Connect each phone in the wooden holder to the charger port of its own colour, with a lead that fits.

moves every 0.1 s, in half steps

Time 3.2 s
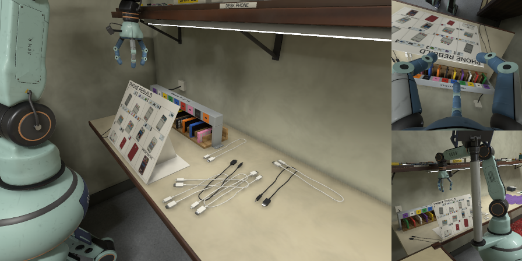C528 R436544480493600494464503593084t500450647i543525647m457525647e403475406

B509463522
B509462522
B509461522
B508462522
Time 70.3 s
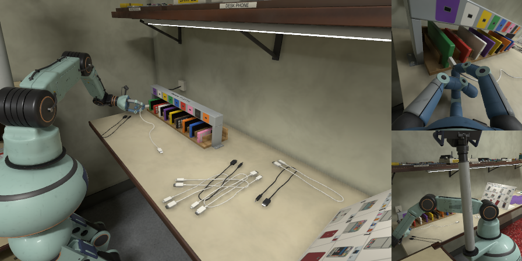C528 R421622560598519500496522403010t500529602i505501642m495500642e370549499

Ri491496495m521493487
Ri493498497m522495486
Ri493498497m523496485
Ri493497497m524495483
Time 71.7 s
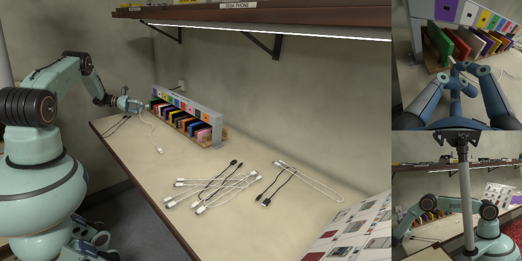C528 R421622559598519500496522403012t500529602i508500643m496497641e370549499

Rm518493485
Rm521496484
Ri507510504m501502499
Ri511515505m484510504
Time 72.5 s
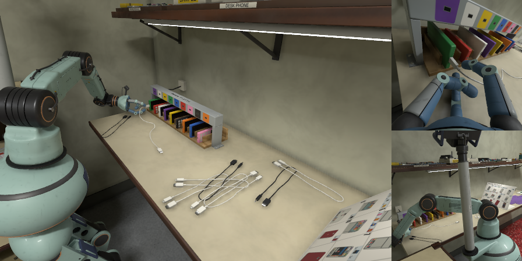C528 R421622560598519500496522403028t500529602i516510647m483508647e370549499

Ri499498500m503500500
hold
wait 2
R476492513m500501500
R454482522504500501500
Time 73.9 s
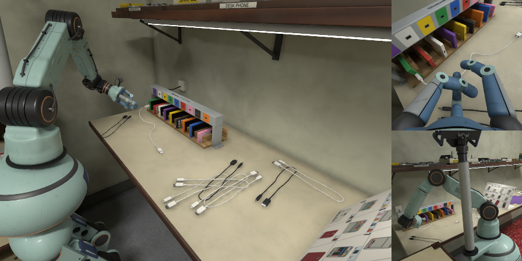C528 R420606528588547490462556426026t500529602i515508647m485509647e376508482

R551490385530544515500
R551494385531548514500
R552498389533554510500
R552502392533558507500
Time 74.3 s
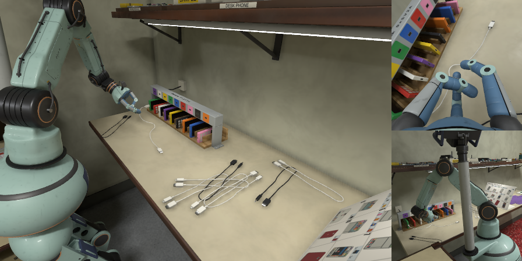C528 R431605504577559475436565459026t500529602i515508647m485509647e385496471

R553508395531560505500
R550510400530560504500
R546514413528558500500
R543516422527558498500
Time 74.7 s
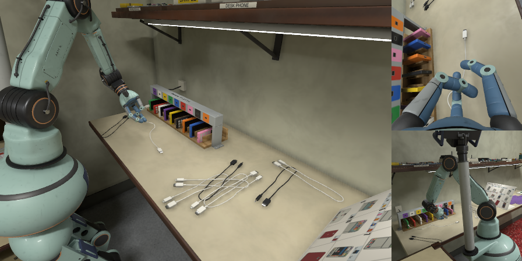C528 R441608482561569460427568506026t500529602i515508647m485509647e395491462

R539522429525558497500
R536524437525556494500
R533530446524556493500
R531534454523554494500
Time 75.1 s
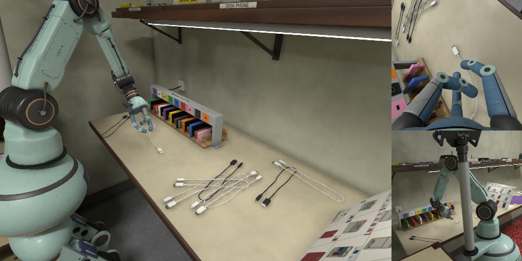C528 R448614467544575451441565548026t500529602i515508647m485509647e404491457

R522534469517544494500
R515530481513532496500
R513530490506520497500
R511528494500510500500
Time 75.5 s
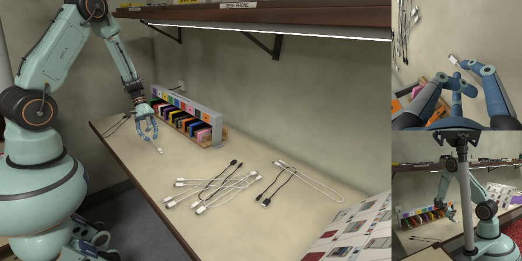C528 R452621462534579449458561567026t500529602i515508647m485509647e411495458

R506520497499504501500
R503508500
R501502499
hold
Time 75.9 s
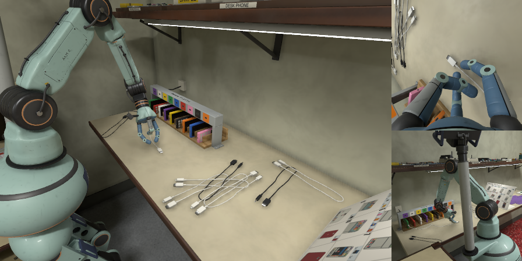C528 R453623462532579448459562567026t500529602i515508647m485509647e413497459

hold
hold
R511510497
R524520493500502500500
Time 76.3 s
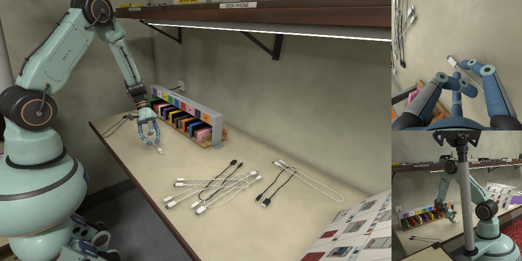C528 R454625461532579447459562568026t500529602i515508647m485509647e414498459

R528526491
R525526491499502501500
R516522496
R506520497500500500500
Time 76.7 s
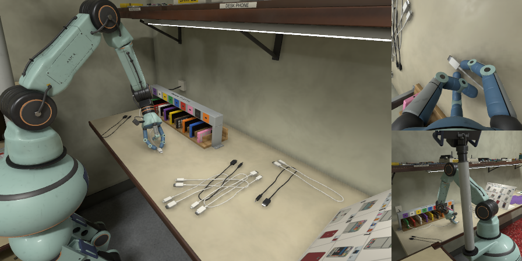C528 R459630460531579446460562568026t500529602i515508647m485509647e418502461

R500516500
R499514499i500503500
R500512497i502508502m499506503
R503512497i503513503m499511504
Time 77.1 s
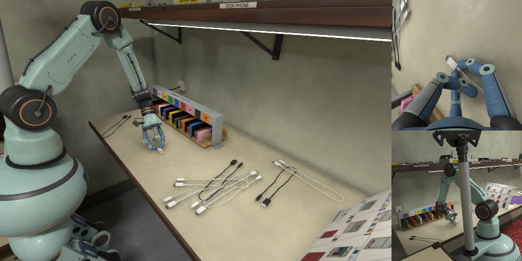C528 R458631460531579447460562568022t500529602i514504645m486504645e419503462

Ri504518504m497516505
Ri504522505m496521506
Ri505526505m495524505
hold
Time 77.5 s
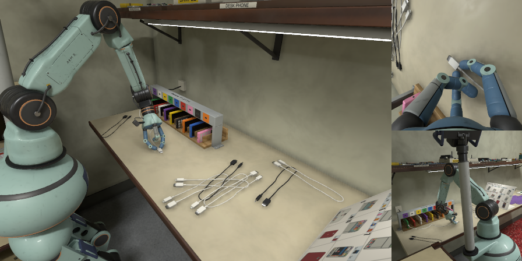C528 R459630460532578447460562568023t500529602i515507646m487507646e419503462

Ri489496498m511495497
Ri478489488m520489488
hold
R501506499i490495493m509495493
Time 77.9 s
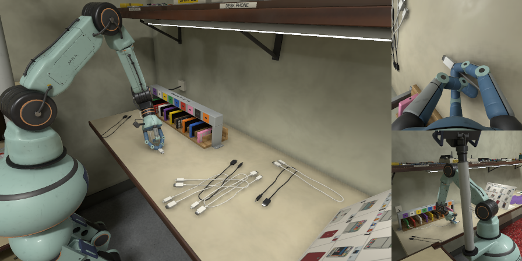C528 R459632460531579447460562568010t500529602i505498641m495498641e419504462

Ri486497492m513496492
hold
hold
hold
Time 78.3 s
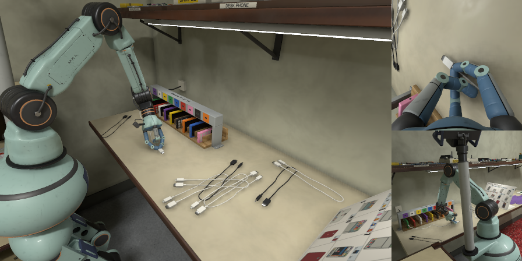C528 R459632460531579447460562568011t500529602i505497641m495497641e419504462

Rm514498492
Ri486498491
hold
hold
R499474501504496499500
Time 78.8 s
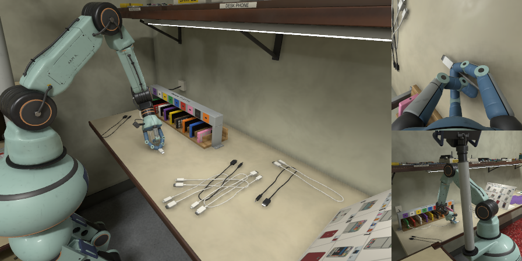C528 R459632460531579447460562568011t500529602i505497641m495497641e419504462

R496444504507490496500
R490422513508474497500
R485412524508456497500
R479414541508444497500
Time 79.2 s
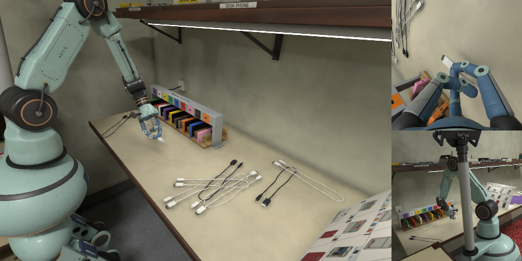C528 R458620462539581456452559565011t500529602i505497641m495497641e409490453

R474424553507440499500
R474436561504440499500
R473446568503440497500
R471454575501440496500
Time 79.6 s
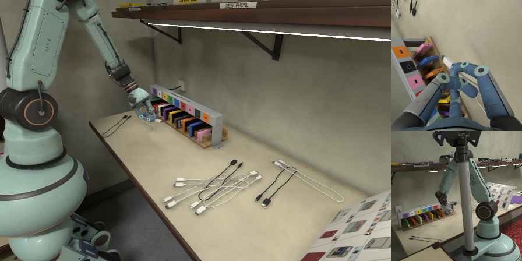C528 R452603477556581485427558536011t500529602i505497641m495497641e397480441

R471460581501440496500
R474468587500440494500
R477476589499440493500
R483486592494440492500
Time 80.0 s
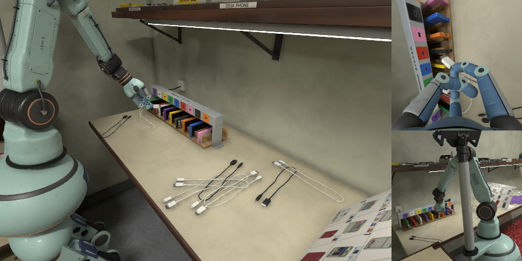C528 R447596496561579510421561501011t500529602i505497641m495497641e393478438

R487496593491442492500
R497508589491446492500
R508518578491452492500
R516524561490464493500
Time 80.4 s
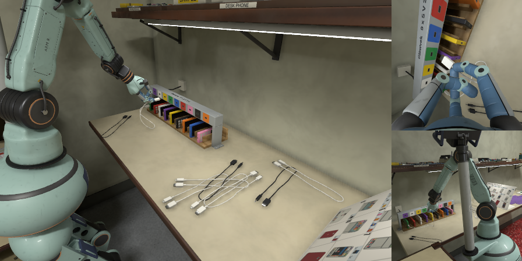C528 R445597516558577529432564466011t500529602i505497641m495497641e394481445

R522524544491476494500
R526520531496488496500
R524516524
R517510514
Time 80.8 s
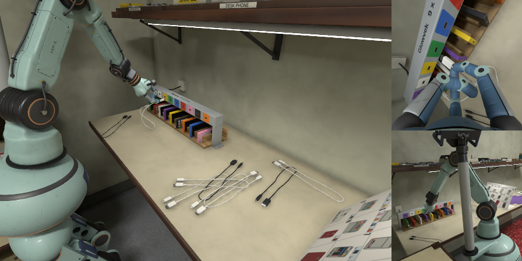C528 R450601523556576532438564455011t500529602i505497641m495497641e398485452

R509504506
hold
R500500500500498500500
hold
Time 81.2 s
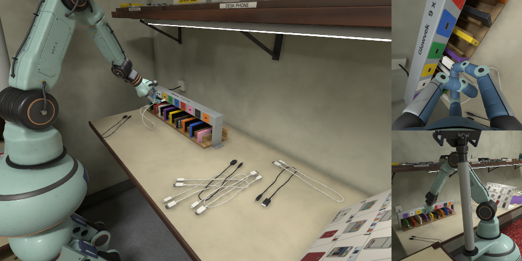C528 R451602524556576532438565455011t500529602i505497641m495497641e399486452

hold
R504502501511502514500
R509502506523502531500
R511500506526502534500
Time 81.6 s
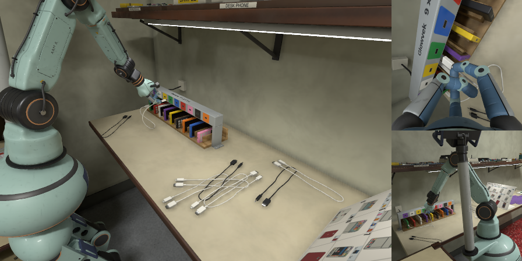C528 R452602525548579538431561461011t500529602i505497641m495497641e401485450

R510502507522502529500
R504504504513502521500
R503502500507500513500
hold
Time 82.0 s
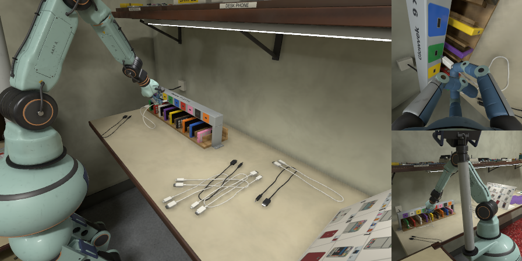C528 R453603526536581547421553468011t500529602i505497641m495497641e404485448

R501500499503500503500
hold
hold
hold
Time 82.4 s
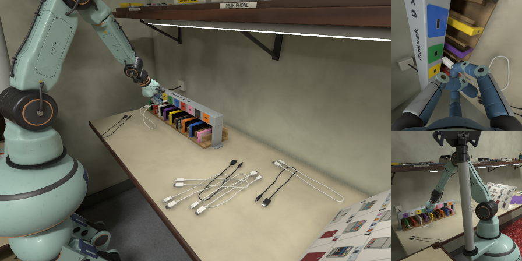C528 R453603526535581547421552469011t500529602i505497641m495497641e404485447

hold
R504498501501500499500
R510496504
R513494504500502497500
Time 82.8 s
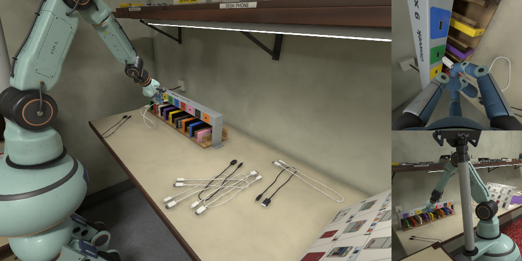C528 R454602527535580548421553469011t500529602i505497641m495497641e404485448

R510496504500502497500
R506498506
R504502507
R501504507
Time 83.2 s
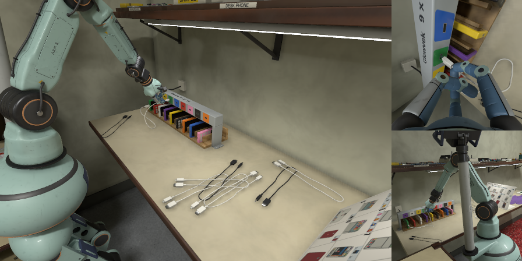C528 R456602528536580547421554470011t500529602i505497641m495497641e405486448

R501504507
R501502507
R500502506
R501502504
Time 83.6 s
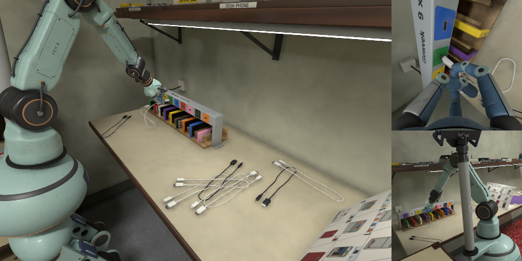C528 R456603529536580547421554470011t500529602i505497641m495497641e405487449

R501502504
R504500504
R507498504
R509498503
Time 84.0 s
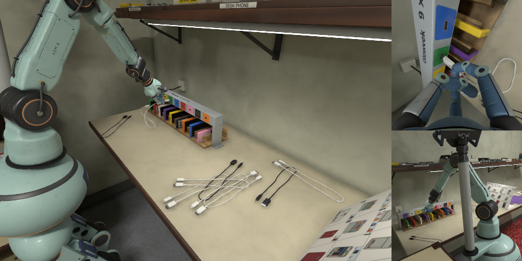C528 R456602529536580547421554470010t500529602i505499642m495499641e405487450

R510498504i486497491
R510498504
hold
hold
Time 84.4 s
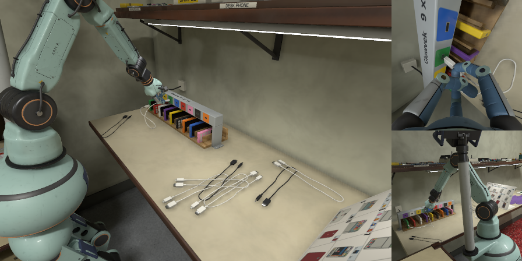C528 R456602529536580547421554470010t500529602i506500642m496500642e405487449

hold
R503502503
R501502501
hold
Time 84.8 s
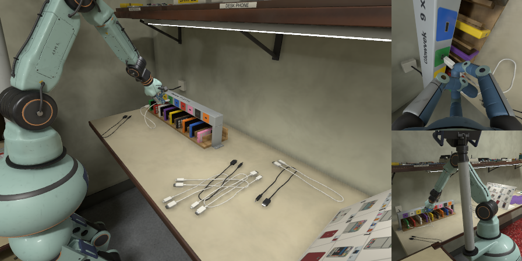C528 R456602529536580547421553470010t500529602i506499642m495500642e405487449

hold
hold
R506502503
R507500504
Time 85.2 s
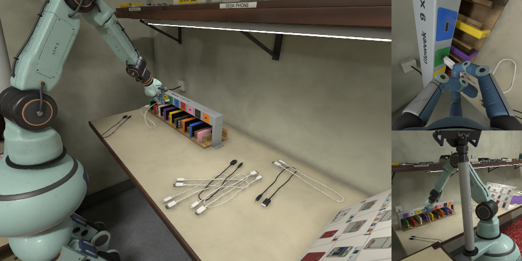C528 R456602529536580547421553470010t500529602i506499642m495500642e405487449

R507500504
hold
hold
hold
hold
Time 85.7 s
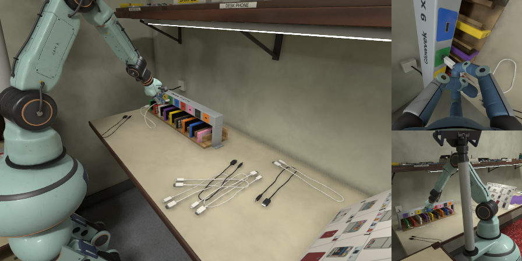C528 R456602529536580547421553470010t500529602i506500642m496500642e405487449

R509500506
R513500507
R517498508
R517500511
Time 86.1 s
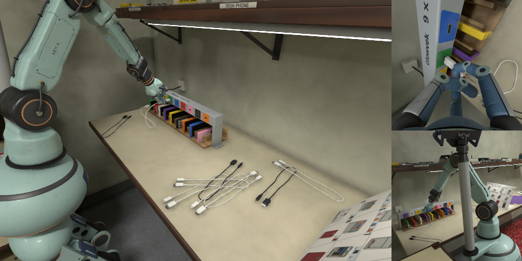C528 R457602529536580547421554470010t500529602i506500642m496500642e406487450

R519496513
R517496511501500499500
R513498510
R506502506
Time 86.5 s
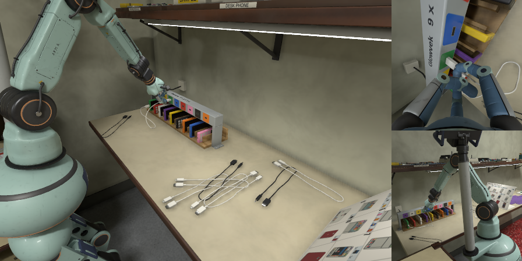C528 R459601530536580547421554470011t500529602i507502643m496503642e406487450

R501504504
R500506503
R500504503500500500500
R503502503
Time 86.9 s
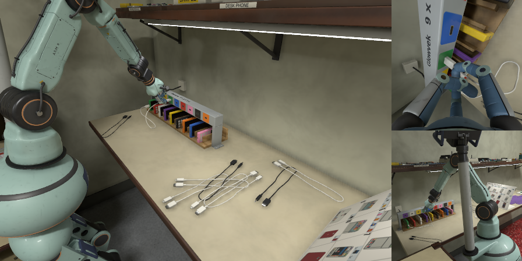C528 R458602530537580547421554470010t500529602i506499642m496500641e406487450

hold
hold
Ri499505502m495505504
Ri506509504m490508505
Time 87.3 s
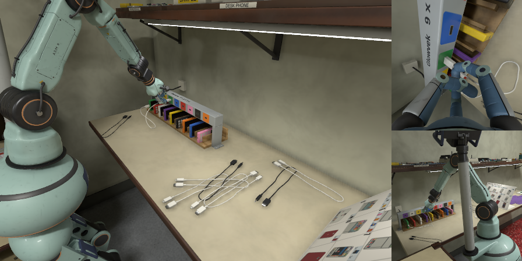C528 R458602530537580547421554470010t500529602i507500642m496500642e406487450

Ri508509504m488510505
Rm480513506
Rm492505502
Ri502502501m500499500
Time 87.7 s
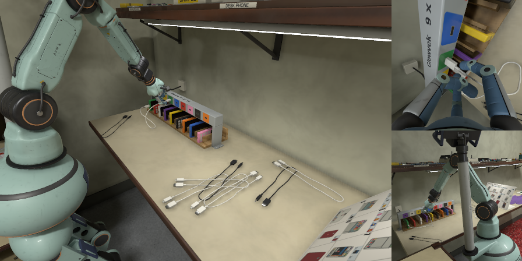C528 R459602530537580547421554470030t500529602i514508646m479513648e406488450

Rm505496499
hold
hold
R499488496m501499499
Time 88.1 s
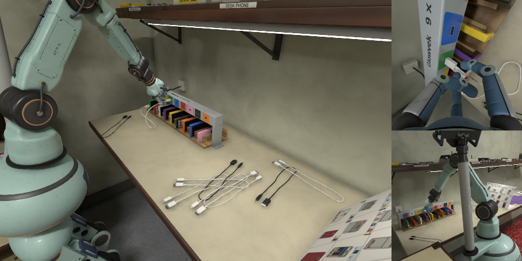C528 R459602530537580547421554470027t500529602i515509646m484509647e406488450

R500476492
R501470490
R500468489500498500500
R497460480500488494500
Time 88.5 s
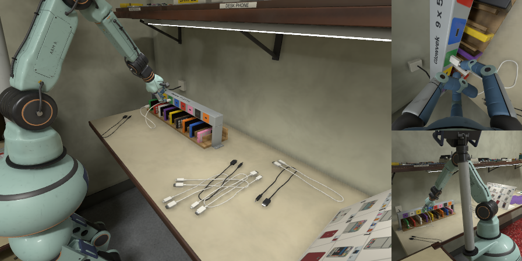C528 R459597529537579548422555470026t500529602i515509646m485509646e404484446

R495450468500476489500
R501456450497460480500
R506468436494448475500
R517482422493444473500
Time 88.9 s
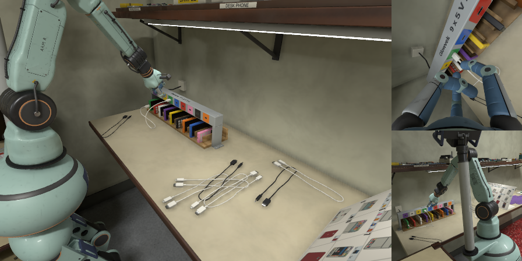C528 R458588520534577555437562453026t500529602i515509646m485509646e400478434

R524488409491442472500
R531498394488442472500
R537504382484444473500
R542510379483448478500
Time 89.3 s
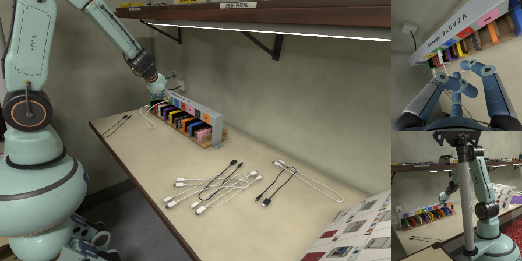C528 R465586496522575562481566427026t500529602i515509646m485509646e400476425

R545516382484450482500
R547522383486450486500
R550524383484450487500
R550528386486450489500
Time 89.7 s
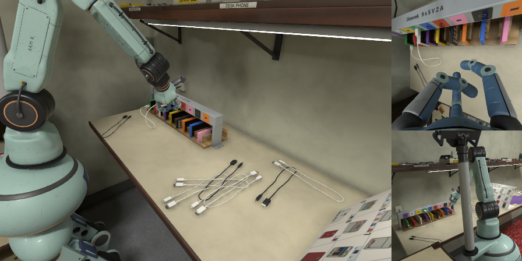C528 R473589474510579560513559420026t500529602i515509646m485509646e409478420

R548530388487450493500
R550534389487446496500
R550536392489442497500
R550540395489438497500
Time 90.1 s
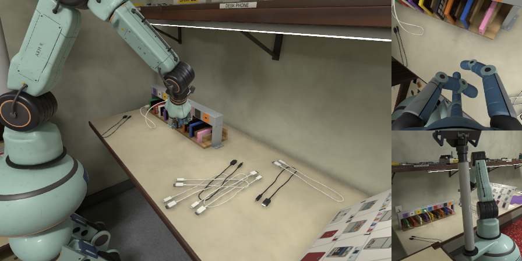C528 R483597446488585552551550430026t500529602i515509646m485509646e426486414

R547544400489436500500
R543544410490436504500
R539544423492438506500
R535546433490438507500
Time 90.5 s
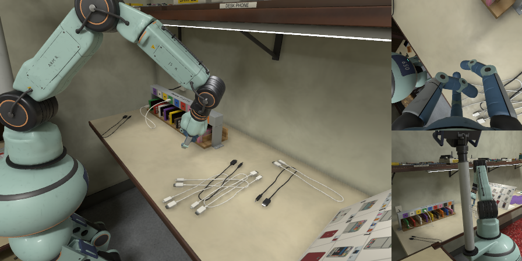C528 R492606426465587536577548458026t500529602i515509646m485509646e443501409

R530550440489436511500
R523548453489440514500
R517548466490446516500
R510540479493456516500
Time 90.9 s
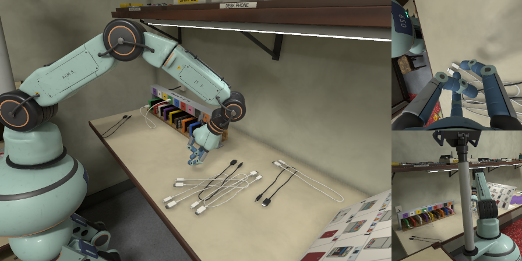C528 R496616413446583510583555491026t500529602i515509646m485509646e455518410

R506532489496468513500
R500530492497482509500
R496530493497492506500
R497520497
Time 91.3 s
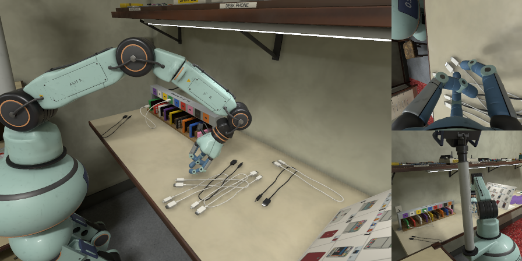C528 R496622411439579499579561502026t500529602i515509646m485509646e460528411

R500508500499500501500
hold
hold
R490512493
